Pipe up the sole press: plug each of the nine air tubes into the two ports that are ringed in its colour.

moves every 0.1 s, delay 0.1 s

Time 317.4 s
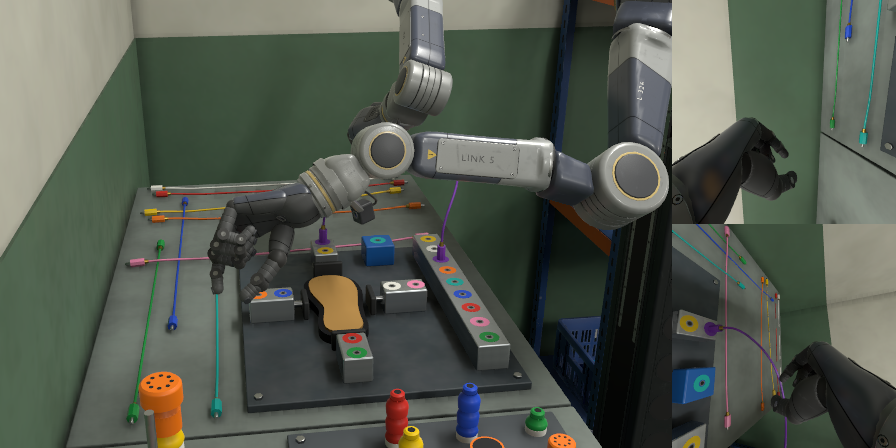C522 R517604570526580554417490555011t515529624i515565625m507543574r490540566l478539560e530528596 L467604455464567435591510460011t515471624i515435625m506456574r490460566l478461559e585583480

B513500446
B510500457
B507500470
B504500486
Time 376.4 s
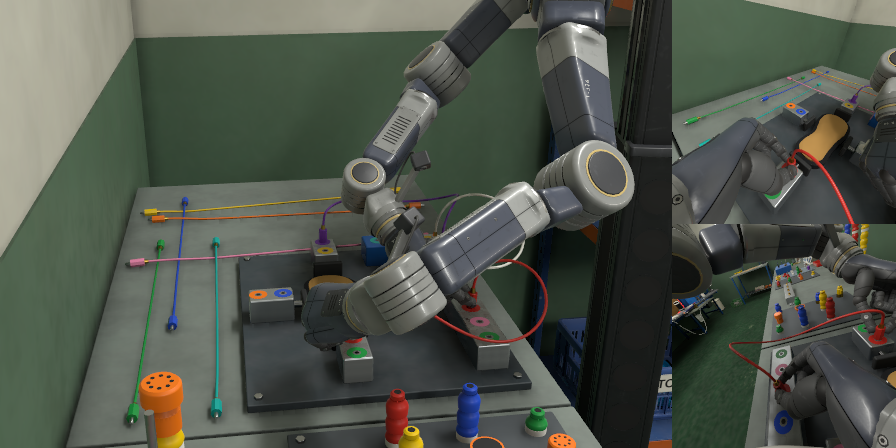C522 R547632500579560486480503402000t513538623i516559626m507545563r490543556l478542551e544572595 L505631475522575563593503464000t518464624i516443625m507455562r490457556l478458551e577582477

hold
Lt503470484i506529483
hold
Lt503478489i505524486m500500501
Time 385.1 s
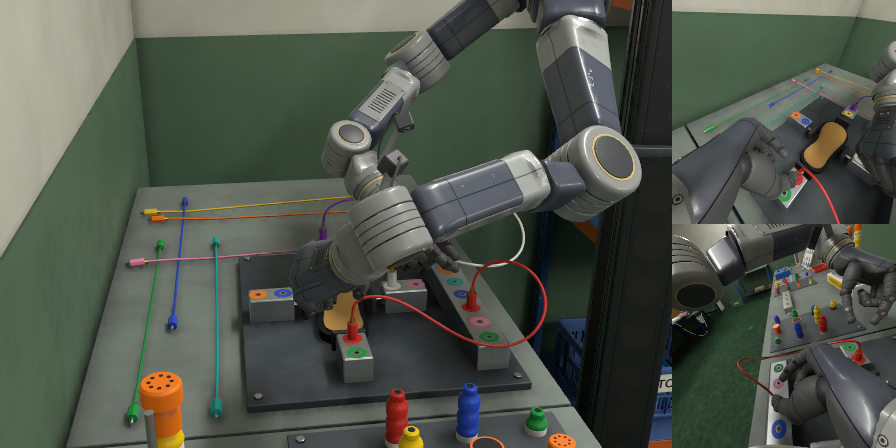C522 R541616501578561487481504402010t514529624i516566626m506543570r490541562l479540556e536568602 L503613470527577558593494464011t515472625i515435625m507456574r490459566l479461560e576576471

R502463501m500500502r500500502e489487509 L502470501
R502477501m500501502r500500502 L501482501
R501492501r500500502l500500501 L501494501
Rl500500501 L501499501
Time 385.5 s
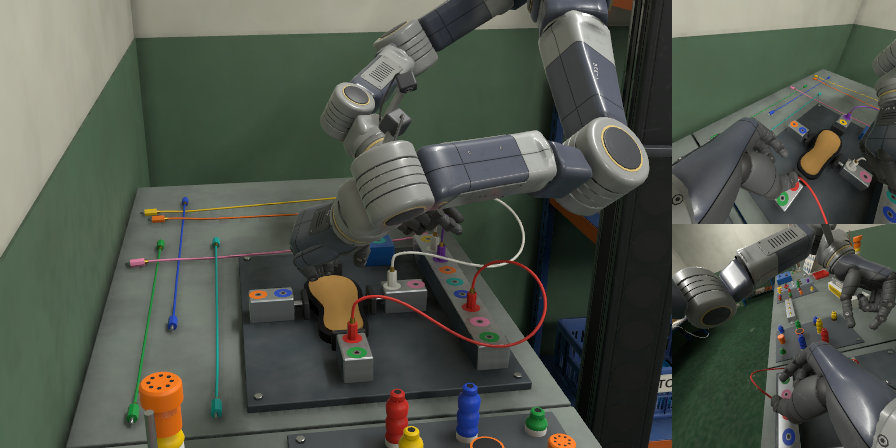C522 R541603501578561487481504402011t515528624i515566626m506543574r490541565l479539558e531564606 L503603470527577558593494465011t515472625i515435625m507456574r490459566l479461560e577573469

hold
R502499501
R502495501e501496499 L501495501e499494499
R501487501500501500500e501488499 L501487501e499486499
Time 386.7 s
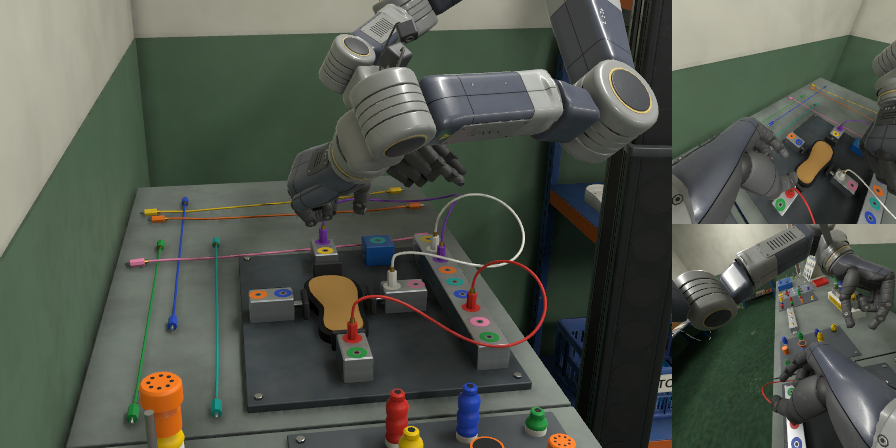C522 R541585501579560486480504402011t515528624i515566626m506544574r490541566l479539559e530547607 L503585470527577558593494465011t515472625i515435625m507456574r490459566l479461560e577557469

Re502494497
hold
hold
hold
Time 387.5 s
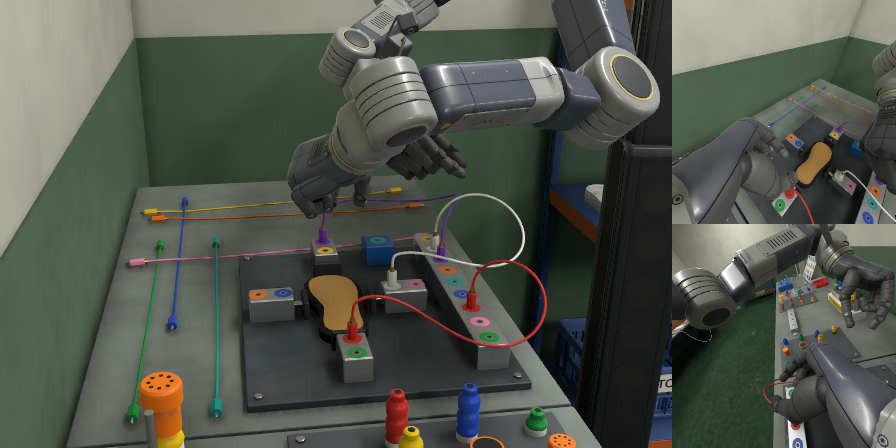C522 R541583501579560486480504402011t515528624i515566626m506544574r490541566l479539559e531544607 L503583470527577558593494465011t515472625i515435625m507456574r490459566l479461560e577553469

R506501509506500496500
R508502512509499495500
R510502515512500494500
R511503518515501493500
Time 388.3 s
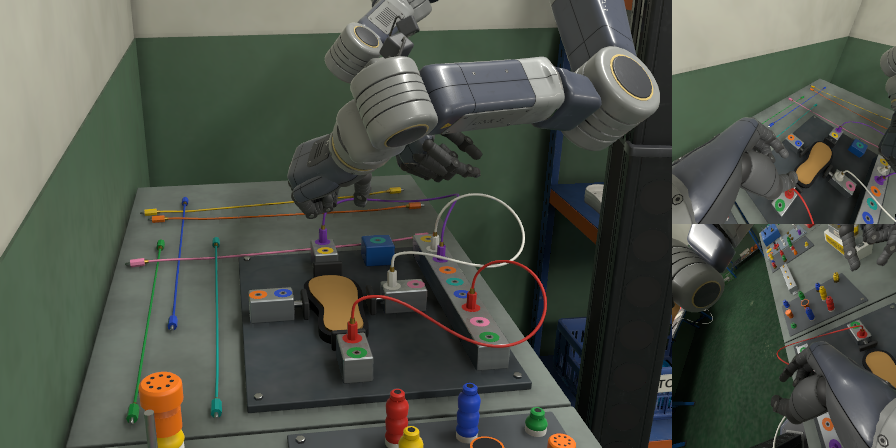C522 R549587517589545507482549415011t515528624i515566626m506544574r490541566l479539559e527541612 L503583470527577558593494465011t515472625i515435625m507456574r490459566l479461560e577553469

R513511536529505493500e493490507
R512513540532507494500
R510514543534508497500
R509515546536509499500
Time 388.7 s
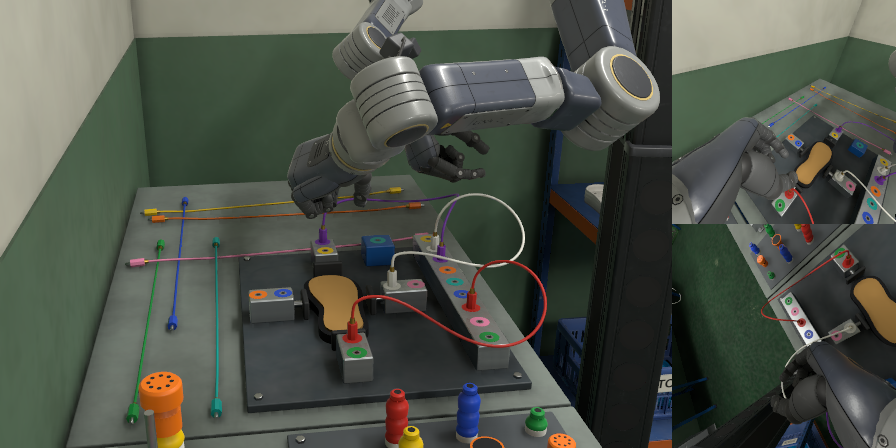C522 R553591532593533515480580444011t515528624i515566626m506544574r490541566l479539559e525539616 L503583470527577558593494465011t515472625i515435625m507456574r490459566l479461560e577553469

R508514549537511501500
R506514552538512504500
R504514554539512506500
R502513556538513509500
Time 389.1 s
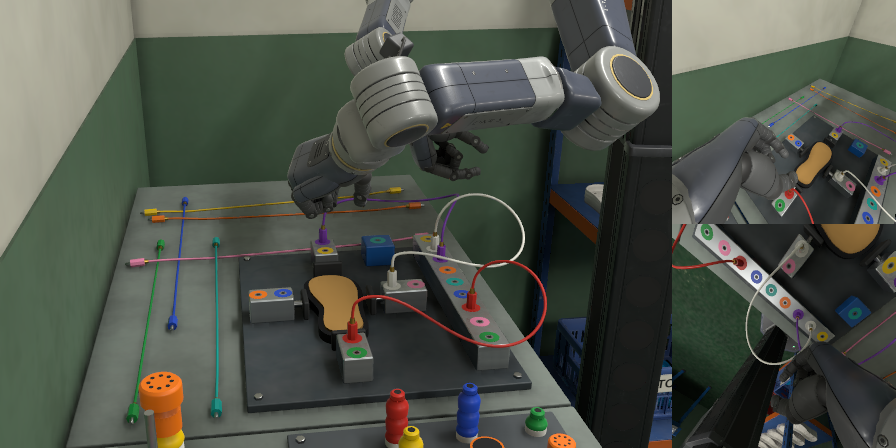C522 R556598554595528516472596500011t515528624i515566626m506544574r490541566l479539559e522535622 L503583470527577558593494465011t515472625i515435625m507456574r490459566l479461560e577553469

R501511556537513512500 L501499501
R500509556536512513500
R498506555534511515500
R497503554532510516500
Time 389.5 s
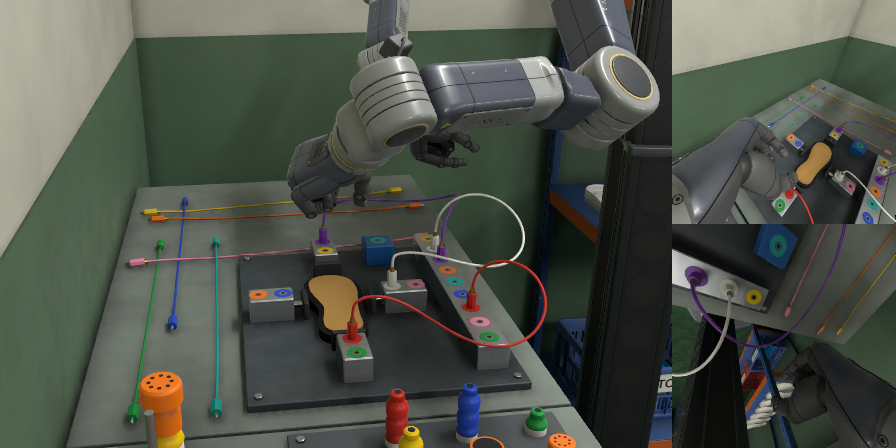C522 R555603578592537515461574555011t515528624i515566626m506544574r490541566l479539559e520532627 L503583470527577558593494465011t515472625i515435625m507456574r490459566l479461560e577553469

R496501551530508517500e499497510
R496499548528507517500e499497509
R497497544525506516500e499496507
R496496539522505516500
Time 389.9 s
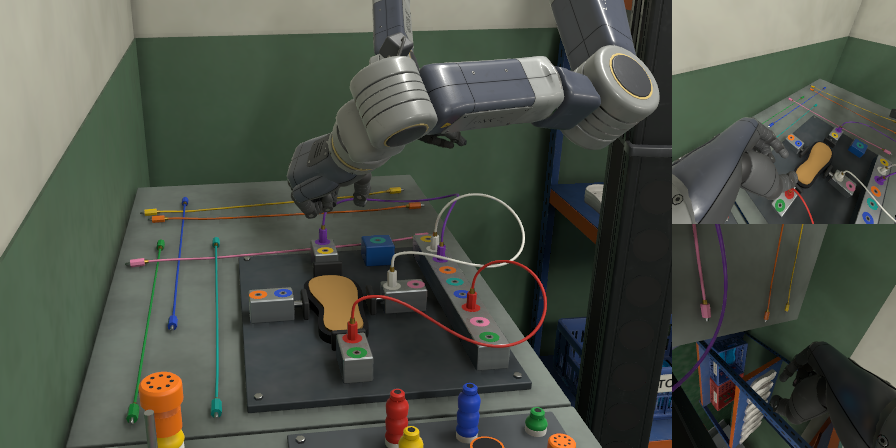C522 R552604600582552523456532584011t515528624i515566626m506544574r490541566l479539559e519529633 L503583470527577558593494465011t515472625i515435625m507456574r490459566l479461560e577553469

R496495534518504514500
R497495529515503512500
R498495524513502511500
R499495518510501508500
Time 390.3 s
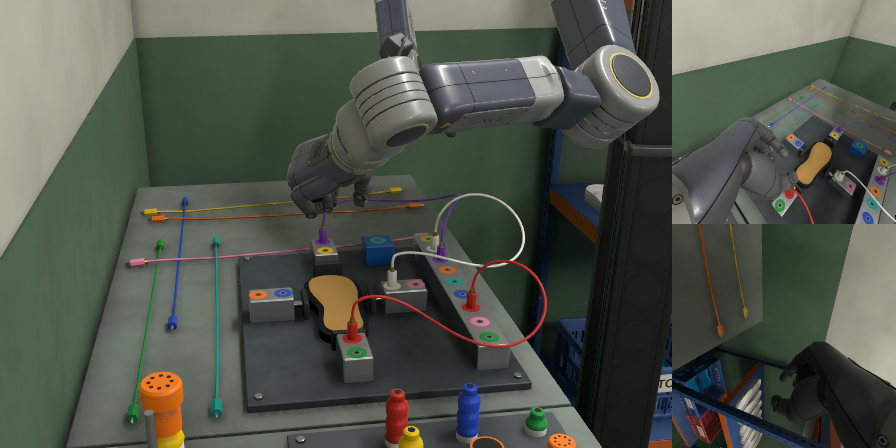C522 R549602615572561533458500591011t515528624i515566626m506544574r490541566l479539559e518527636 L503583470527577558593494465011t515472625i515435625m507456574r490459566l479461560e577553469

R500496513506500505500e500501503
R500498507503500503500
hold
hold
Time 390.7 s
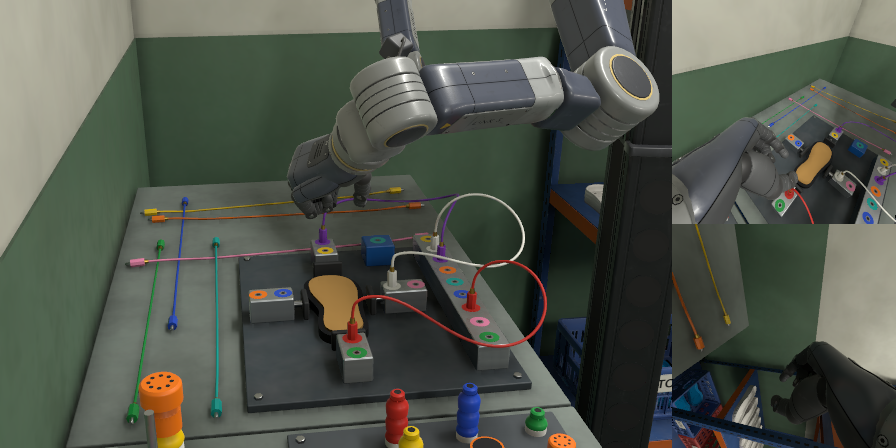C522 R549601619567564538459490591011t515528624i515566626m506544574r490541566l479539559e518527637 L503583470527577558593494465011t515472625i515435625m507456574r490459566l479461560e577553469

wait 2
L501499502499501500500
L499499506493503503500
L496499512488506507500
L493499517486507508500
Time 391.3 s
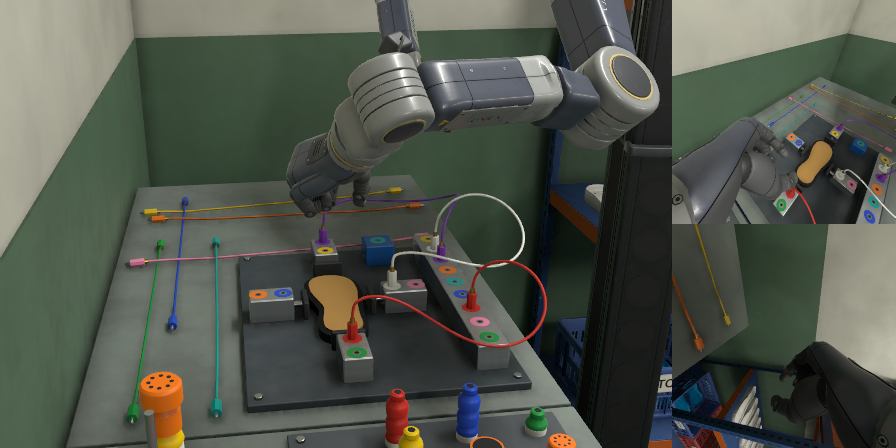C522 R549601619567564538459490591011t515528624i515566626m506544574r490541566l479539559e518527637 L502583470527580554593494463011t515472625i515435625m507456574r490459566l479461560e577553469

L491500520486508509500
L489502522486508509500
L487503524487508509500
L486502527487508510500e499505505
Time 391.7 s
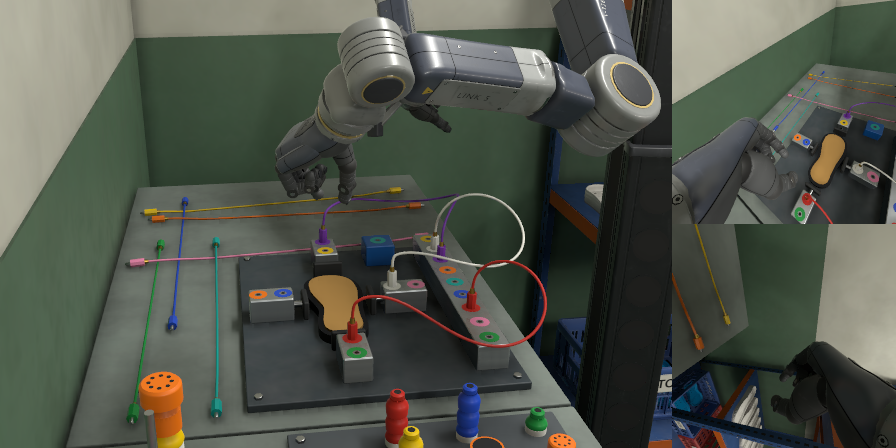C522 R549601619567564538459490591011t515528624i515566626m506544574r490541566l479539559e518527637 L498584477521592533588496453011t515472625i515435625m507456574r490459566l479461560e579556471

L486503529487508511500e500505505
L485503530488507511500
L484504531488507511500
L483504533488508512500
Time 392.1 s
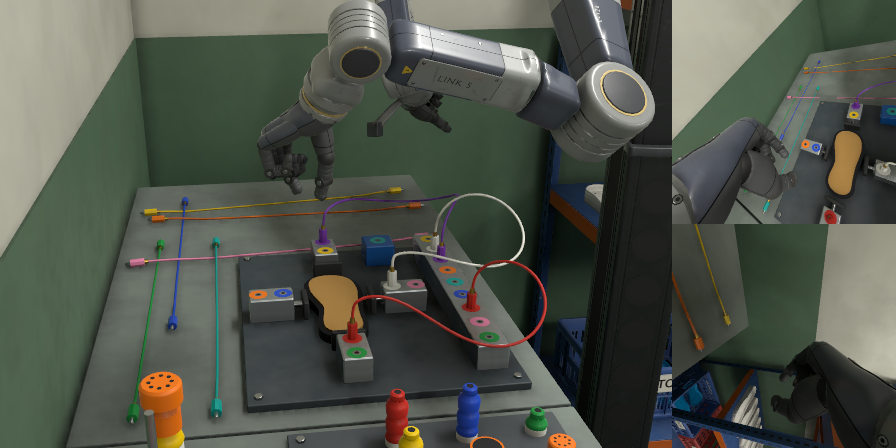C522 R549601619567564538459490591011t515528624i515566626m506544574r490541566l479539559e518527637 L490586488509599512582499443011t515472625i515435625m507456574r490459566l479461560e578559474

L482505534489508512500
L481505535489508513500
L480506535489508513500e491507508
L480506536490507513500e490506508
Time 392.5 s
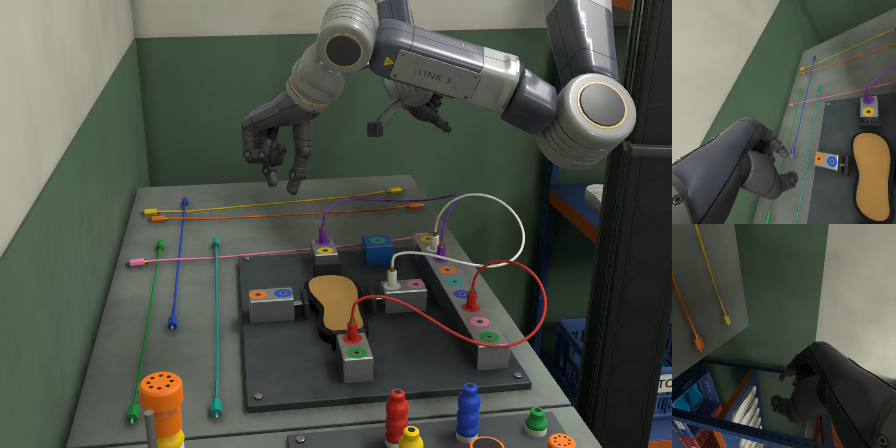C522 R549601619567564538459490591011t515528624i515566626m506544574r490541566l479539559e518527637 L480589502492599494575502434011t515472625i515435625m507456574r490459566l479461560e575563478

L480506538491507513500
L479507539491508514500
L478508540491508515500
L477508541491508515500
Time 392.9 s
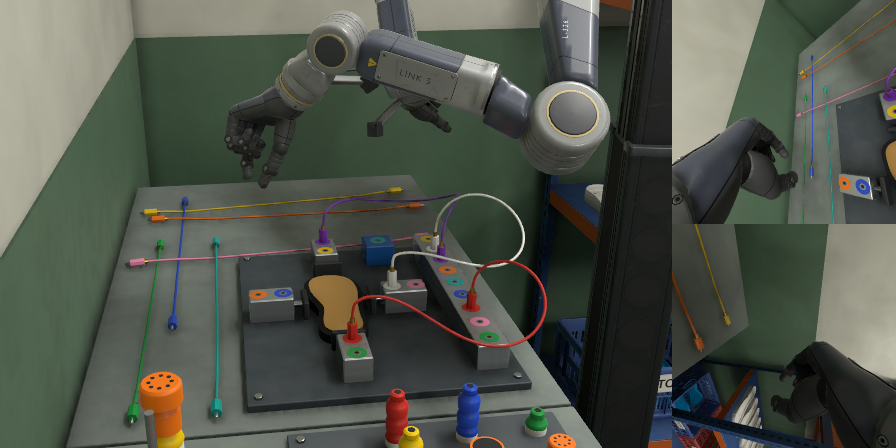C522 R549601619567564538459490591011t515528624i515566626m506544574r490541566l479539559e518527637 L470592517472594482566505425011t515472625i515435625m507456574r490459566l479461560e570566482

L476508542492508514500
L475508542492507514500
L475509542493507515500
L475510543494507515500
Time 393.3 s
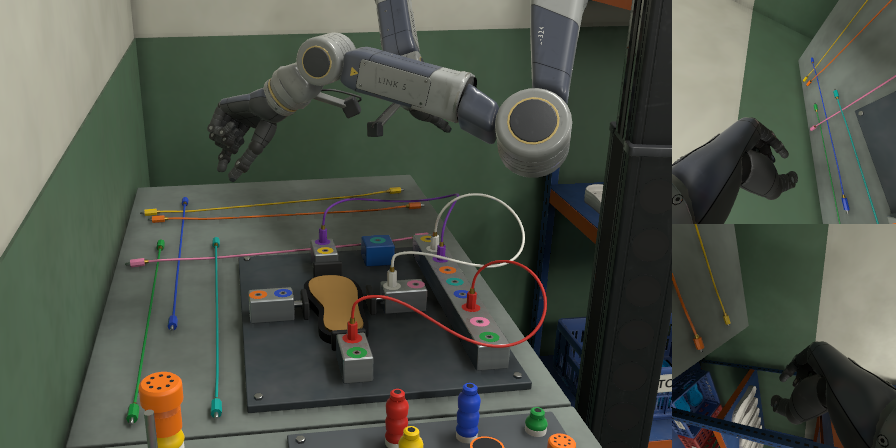C522 R549601619567564538459490591011t515528624i515566626m506544574r490541566l479539559e518527637 L457595535450583474555507417011t515472625i515435625m507456574r490459566l479461560e562569489

L474510543495506514500
L474509542496506512500
L474510541496505510500
L473512540498503506500
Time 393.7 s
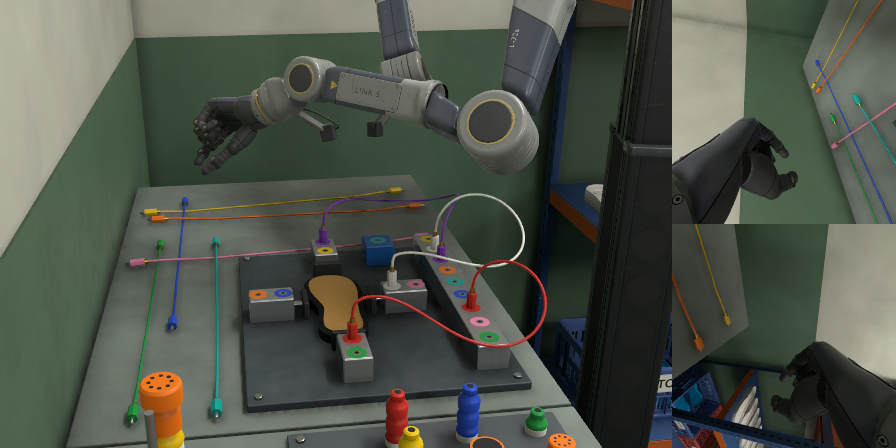C522 R549601619567564538459490591011t515528624i515566626m506544574r490541566l479539559e518527637 L445599554432569474545510411011t515472625i515435625m507456574r490459566l479461560e553571499

L476513537499501503500
L486508522
L496502507
hold
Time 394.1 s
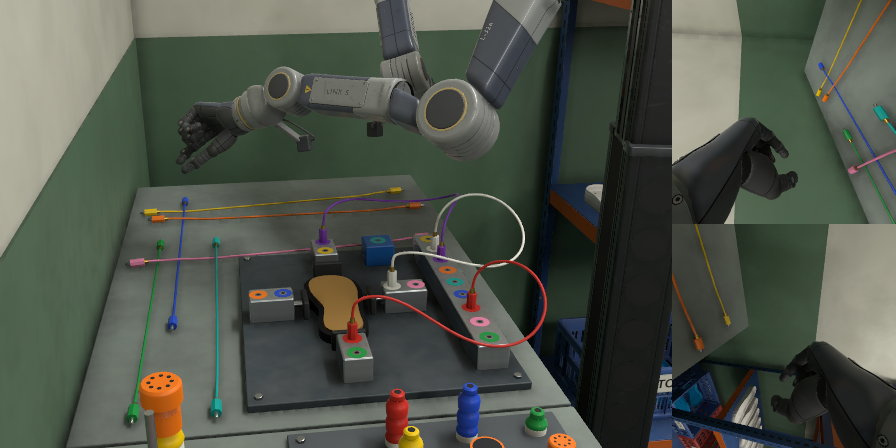C522 R548601619567564538459490591011t515528624i515566626m506544574r490541566l479539559e518527637 L435604569428564474541510409011t515472625i515435625m507456574r490459566l479461560e542570509

L501499498
B501500499
B506503490
B515506473
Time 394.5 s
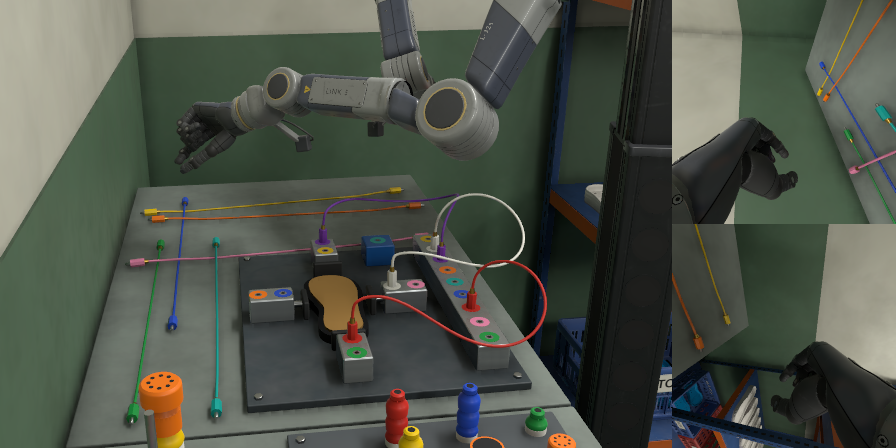C522 R549601619567564538459490591011t515528624i515566626m506544574r490541566l479539559e518527637 L434604568428564474542510410011t515472625i515435625m507456574r490459566l479461560e542570510

B526510456
B534513445
B537514440
B535513442
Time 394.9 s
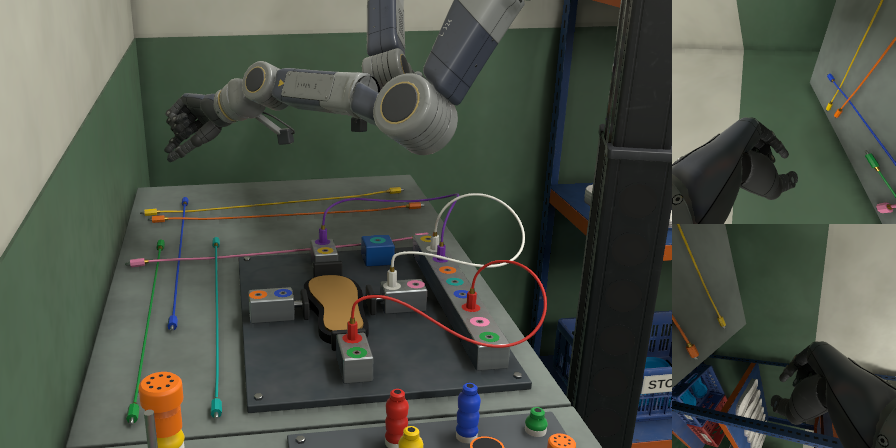C522 R544601623571564529470490595011t515528624i515566626m506544574r490541566l479539559e515527644 L424604586425564483530510405011t515472625i515435625m507456574r490459566l479461560e523570515

B529511451
B520507465
B509503483
hold
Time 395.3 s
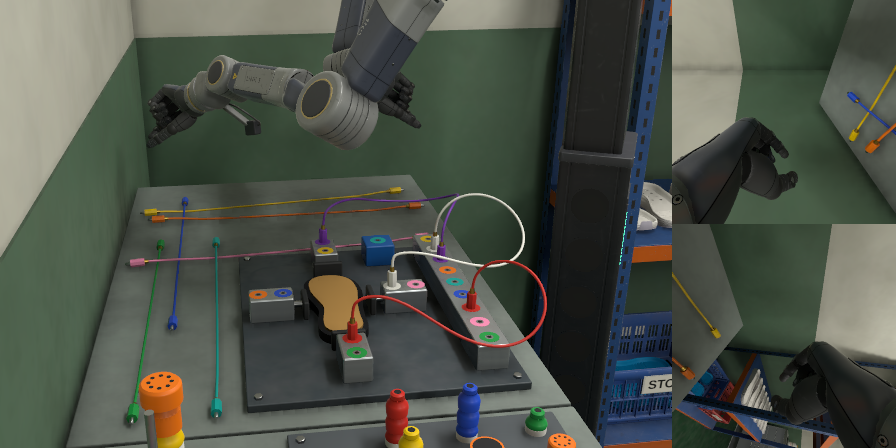C522 R536601629575563518485490598011t515528624i515566626m506544574r490541566l479539559e512527654 L412605610424564494516510402011t515472625i515435625m507456574r490459566l479461560e501570525

hold
hold
hold
hold
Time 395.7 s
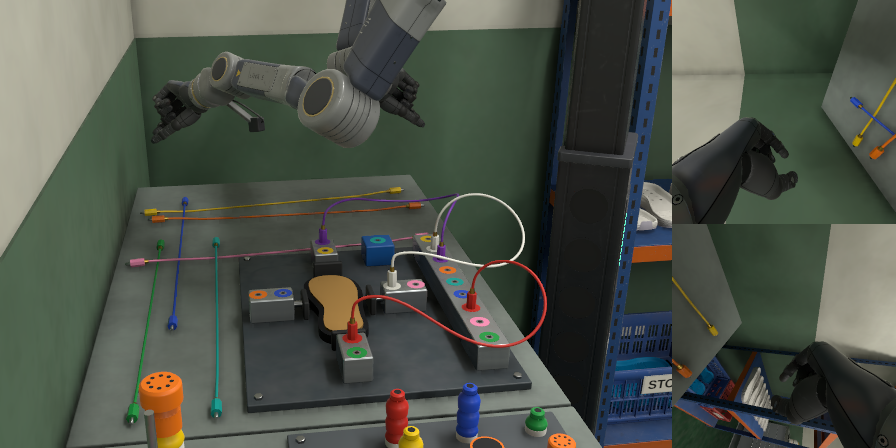C522 R538601629575564518485490598011t515528624i515566626m506544574r490541566l479539559e513527654 L414603611423564495515510402011t515472625i515435625m507456574r490459566l479461560e501570525

hold
hold
hold
hold
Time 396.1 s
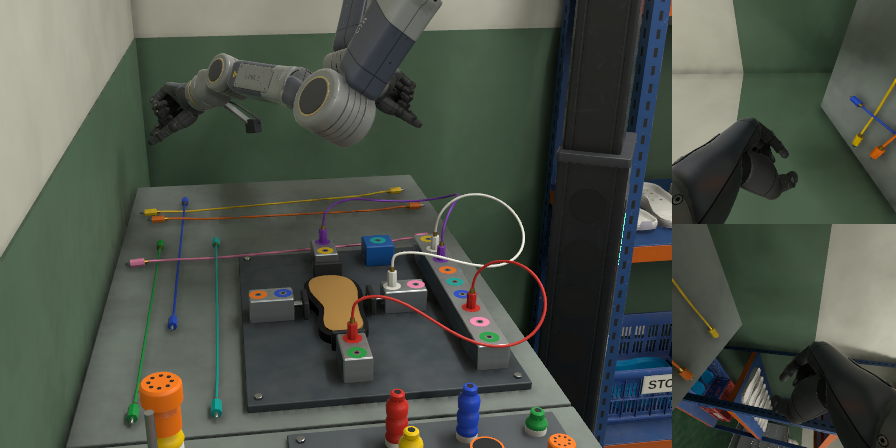C522 R536601629575564518485490598011t515528624i515566626m506544574r490541566l479539559e512527654 L412604611423564495516510402011t515472625i515435625m507456574r490459566l479461560e500570525

R501519500e496501487 L500513499
R499539501e497512480 L499530498
R499547501e502524481 L499540498
R500548500500499501500e506529482 L499544499
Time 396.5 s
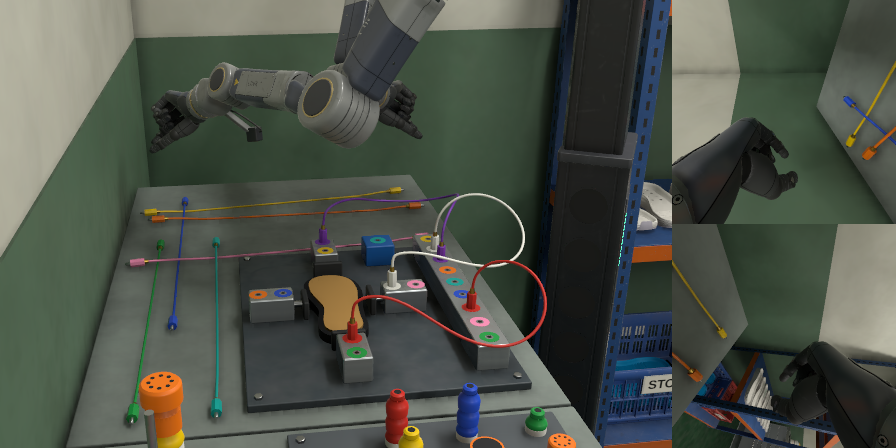C522 R537609629575563518485489598011t515528624i515566626m506544574r490541566l479539559e512529650 L412610611423564494516510402011t515472625i515435625m507456574r490459566l479461560e502571527

R501547500e510533485 L501545500
R502545500 L503544500
R502542500 L502540499500500501500
R501536500 L502534499
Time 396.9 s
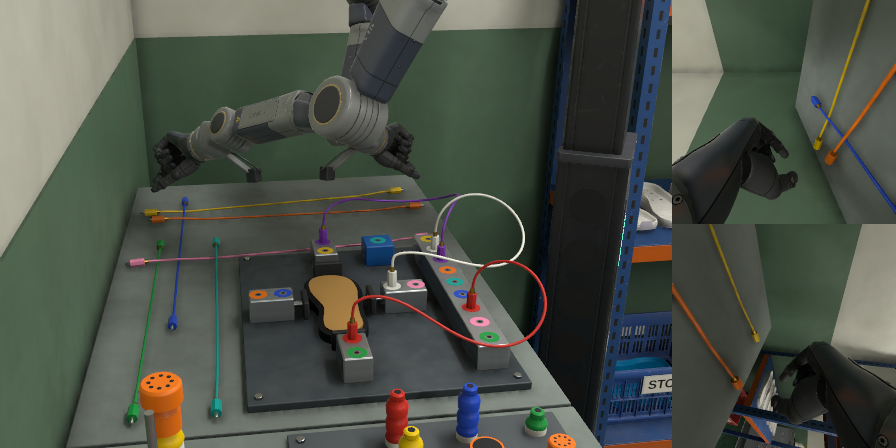C522 R536630629575563519485489598011t515528624i515566626m506544574r490541566l479539559e516543643 L412630610423564494516510402011t515472625i515435625m507456574r490459566l479461560e506574535

R501520500 L503520500
R501506500 L502506500
hold
hold
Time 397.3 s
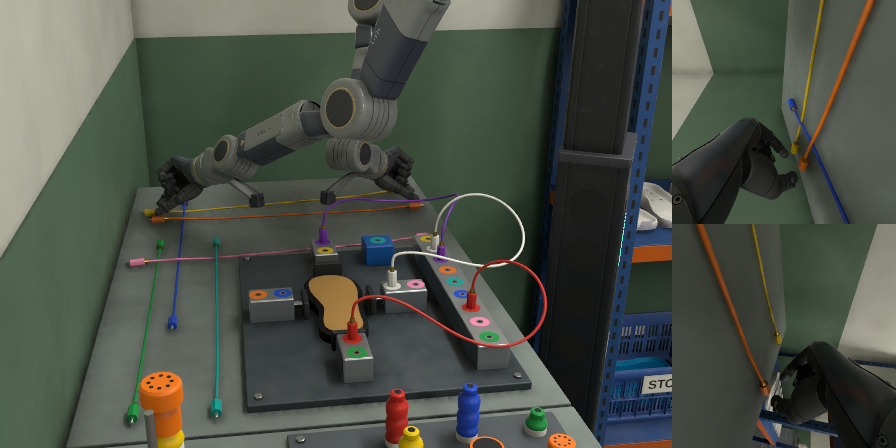C522 R536640630575564519485489598011t515528624i515566626m506544574r490541566l479539559e519550638 L412640611423564495515510402011t515472625i515435625m507456574r490459566l479461560e509575543

hold
hold
L500498500
R500499499
hold
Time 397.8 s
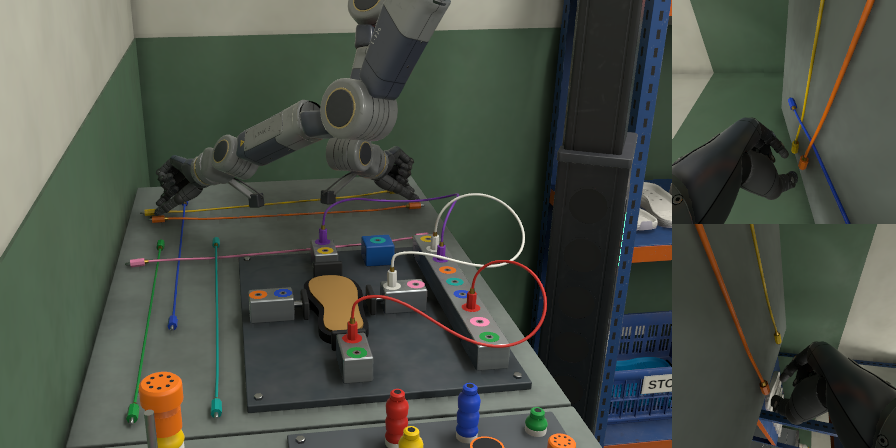C522 R536640630575564519485489598011t515528624i515566626m506544574r490541566l479539559e519549638 L412640611423564495516510402011t515472625i515435625m507456574r490459566l479461560e509575543

hold
R501500500
hold
R502505500t500503499i500496499 L501504500t500496499i500502499
R503514501500501500500t501510498i501489497m500500498r500500499l500500499 L501513500500500499500t500491498i501506498m500500498r500500498l500500499
R503517502t501504499i501495499m500499500r500499500l500500501 L502517501t500497499i500501500m499500500r500501500l501500500
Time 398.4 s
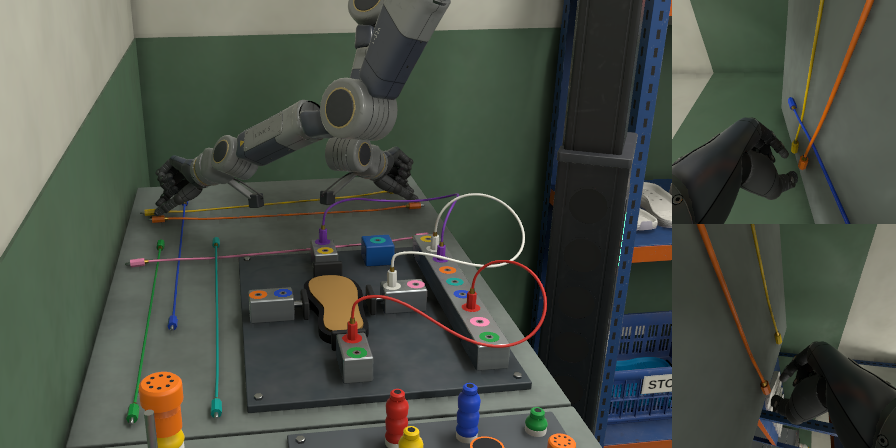C522 R536641629575564519485489598011t515529624i515565626m506544574r490541566l479539559e519550638 L412641610423564494516510402011t515471625i515435625m507456574r490459566l479461560e509575544

R502514501t501510497i501490497m500500498r500500498l500500499 L503514501t500495499i500504500m500500499r500500499l500500499
R501509500t500496502i499505502m500500501r500500501l500500501 L503508501t501494498i501506498m500500497r500500497l500500497
Rt501495502i499505502 Lt502491498i501509498l500500497
Rt503494502i499505501 Lt503504501i500497501m500500502r500500502l500500501
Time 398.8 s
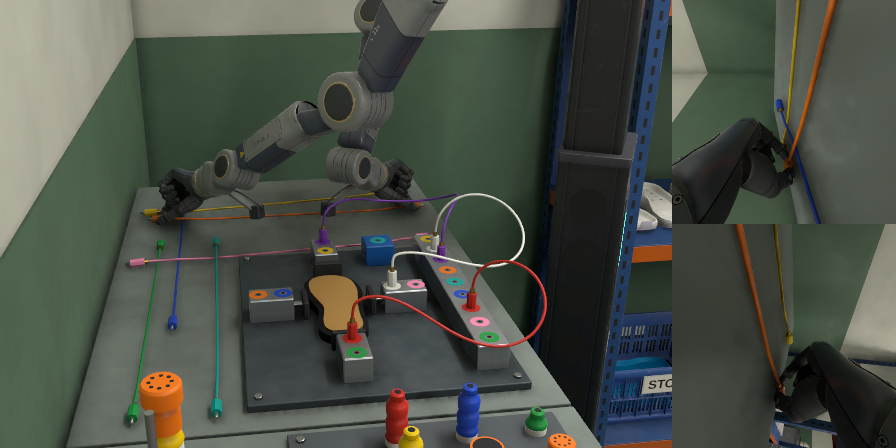C522 R537646630575564518485489598002t512535623i516560624m506544573r490540565l479539559e522554635 L412646611423564495516510402003t513466623i516440624m506456572r490459564l479461558e508573550

Rt505493502i500503501 Lt503506502i499495502m500500502r500500502l500500502
Rt506492502i500502500 Lt504507502m500500502
Lt505507502m500500501r500500501l500500501
Rt507492502 Li500501500
